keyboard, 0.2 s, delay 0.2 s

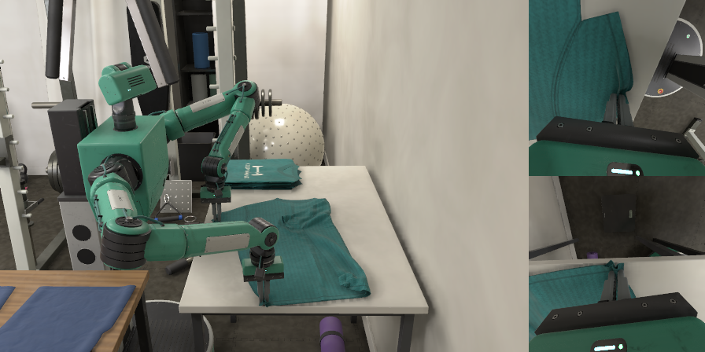R -18 842 1104, 1 100 1, -99 1 -11, 4. L -195 841 1589, 0 100 2, -100 0 -5, 4. Base. Camera 1657, -1 39 92, 100 2 0

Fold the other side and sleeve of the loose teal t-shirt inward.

R> r5 s1 j2 z2 L> d3 r15 x4
